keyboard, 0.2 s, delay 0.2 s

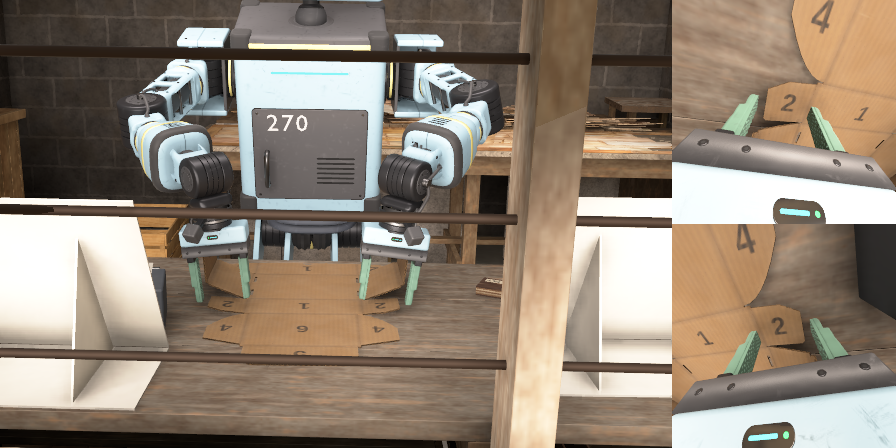R -189 465 1289, 11 99 2, -99 11 0, 70. L 93 465 1289, -12 99 1, -99 -12 -1, 70. Base. Camera 491, 0 26 97, 100 -1 0

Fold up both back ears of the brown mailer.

R> d6 f1 L> a6
